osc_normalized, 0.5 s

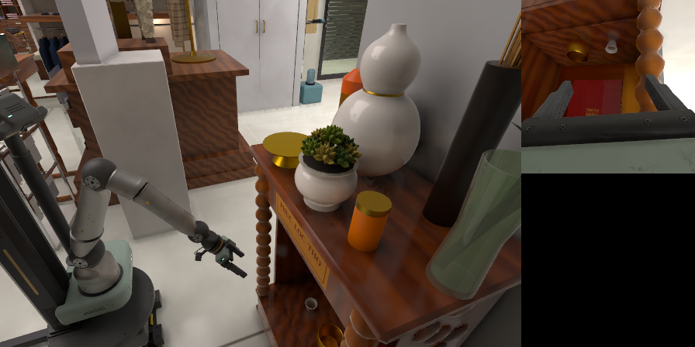R 579 -207 318, 62 -25 -75, 20 97 -16, 100. Camera 410 -878 1190, 29 78 -55, 94 -34 0

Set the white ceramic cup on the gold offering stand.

[0.318, -0.297, -0.573, 0.064, -0.310, 0.061, -0.75]
